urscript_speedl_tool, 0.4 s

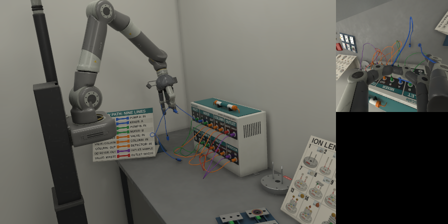R -18 376 1577, 18 92 -36, -21 39 90, 0, tips 0 -9 160, 30 94 176, 0 8 163, -30 95 176. Base. Camera 689, -3 25 97, 99 11 0

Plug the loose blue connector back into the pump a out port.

speedl(in_tool([0.097, 0.023, 0.105, -0.42, 0.07, 0.26]), a=5)
rq_move(255)
set_thumb([0.000, 0.000, 0.000])
set_index([0.000, 0.000, 0.000])
set_middle([0.000, 0.000, 0.000])
set_ring([0.000, 0.000, 0.000])
set_base([0.000, 0.000, 0.000])
